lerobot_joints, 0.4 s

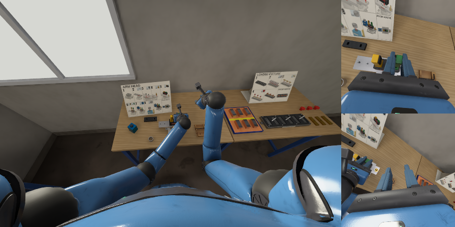R joints 0 16 131 0 -102 135, 580 -218 387, 71 -1 -71, 50 -71 50, 35. L joints -42 21 81 -34 -66 -134, 612 -104 200, 76 1 -65, 1 -100 0, 19. Torso joints 836. Base. Camera 105 -5 893, 60 -4 -80, -7 -100 0
{"right_j1.pos": 0.1, "right_j2.pos": 16.0, "right_j3.pos": 130.6, "right_j4.pos": -0.2, "right_j5.pos": -101.5, "right_j6.pos": 135.1, "right_grip.pos": 37, "left_j1.pos": -41.6, "left_j2.pos": 21.2, "left_j3.pos": 81.0, "left_j4.pos": -34.2, "left_j5.pos": -65.6, "left_j6.pos": -133.9, "left_grip.pos": 20, "t1.pos": 835.5, "forward.pos": 0.0, "left.pos": 0.0, "turn_left.pos": 0.0}

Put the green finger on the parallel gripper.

{"right_j1.pos": 0.1, "right_j2.pos": 16.0, "right_j3.pos": 130.5, "right_j4.pos": -0.2, "right_j5.pos": -101.5, "right_j6.pos": 135.1, "right_grip.pos": 37, "left_j1.pos": -41.8, "left_j2.pos": 20.2, "left_j3.pos": 81.2, "left_j4.pos": -34.9, "left_j5.pos": -64.4, "left_j6.pos": -132.8, "left_grip.pos": 7, "t1.pos": 835.5, "forward.pos": 0.0, "left.pos": 0.0, "turn_left.pos": 0.0}
